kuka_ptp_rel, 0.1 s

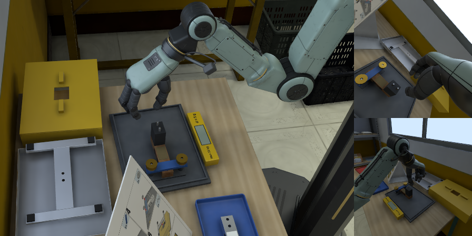R joints -28 5 126 8 -95 -15, 475 261 149, 5 -3 -100, 70 71 1, 39, tips 20 27 149, 30 85 150, 8 85 150, -13 48 80. Torso joints 668. Base. Camera 207 970 951, 17 -65 -74, -94 -33 8

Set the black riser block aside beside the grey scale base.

PTP_REL {A1 -1.35, A2 -1.72, A3 0.80, A4 -1.73, A5 1.00, A6 3.55}
GRIP(38.9)
